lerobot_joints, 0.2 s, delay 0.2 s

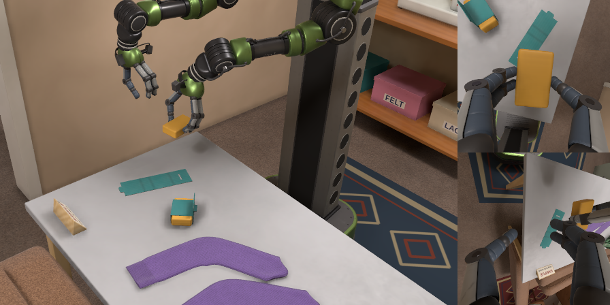R joints 6 15 80 -15 -93 -99, 556 -239 180, -2 42 -91, -4 91 42, 53, tips 0 -36 145, 12 34 146, -12 34 146. L joints -30 12 74 30 -49 102, 565 -74 146, 39 1 -92, 4 -100 0, 48, tips 0 33 145, 12 -32 146, -12 -32 146. Torso joints 809. Base. Camera 1511 886 981, -64 -52 -57, -65 76 4
{"right_j1.pos": 5.8, "right_j2.pos": 15.4, "right_j3.pos": 79.5, "right_j4.pos": -14.9, "right_j5.pos": -92.8, "right_j6.pos": -99.2, "right_grip.pos": 42, "right_thumb_x.pos": 0.0, "right_thumb_y.pos": -35.6, "right_thumb_z.pos": 145.2, "right_index_x.pos": 11.5, "right_index_y.pos": 34.5, "right_index_z.pos": 146.4, "right_middle_x.pos": -11.5, "right_middle_y.pos": 34.5, "right_middle_z.pos": 146.4, "left_j1.pos": -29.9, "left_j2.pos": 12.1, "left_j3.pos": 73.8, "left_j4.pos": 30.2, "left_j5.pos": -49.5, "left_j6.pos": 101.7, "left_grip.pos": 38, "left_thumb_x.pos": 0.0, "left_thumb_y.pos": 32.9, "left_thumb_z.pos": 144.6, "left_index_x.pos": 11.5, "left_index_y.pos": -32.4, "left_index_z.pos": 146.5, "left_middle_x.pos": -11.5, "left_middle_y.pos": -32.5, "left_middle_z.pos": 146.1, "t1.pos": 808.8, "forward.pos": 0.0, "left.pos": 0.0, "turn_left.pos": 0.0}

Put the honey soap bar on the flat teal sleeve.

{"right_j1.pos": 5.7, "right_j2.pos": 15.4, "right_j3.pos": 79.4, "right_j4.pos": -14.8, "right_j5.pos": -92.7, "right_j6.pos": -99.2, "right_grip.pos": 42, "right_thumb_x.pos": 0.0, "right_thumb_y.pos": -35.3, "right_thumb_z.pos": 145.3, "right_index_x.pos": 11.5, "right_index_y.pos": 34.9, "right_index_z.pos": 146.1, "right_middle_x.pos": -11.5, "right_middle_y.pos": 34.9, "right_middle_z.pos": 146.1, "left_j1.pos": -29.9, "left_j2.pos": 12.1, "left_j3.pos": 73.8, "left_j4.pos": 30.2, "left_j5.pos": -49.5, "left_j6.pos": 101.7, "left_grip.pos": 27, "left_thumb_x.pos": 0.0, "left_thumb_y.pos": 14.6, "left_thumb_z.pos": 140.5, "left_index_x.pos": 11.5, "left_index_y.pos": -15.7, "left_index_z.pos": 142.6, "left_middle_x.pos": -11.5, "left_middle_y.pos": -15.8, "left_middle_z.pos": 142.2, "t1.pos": 808.8, "forward.pos": 15.1, "left.pos": -119.0, "turn_left.pos": 11.3}
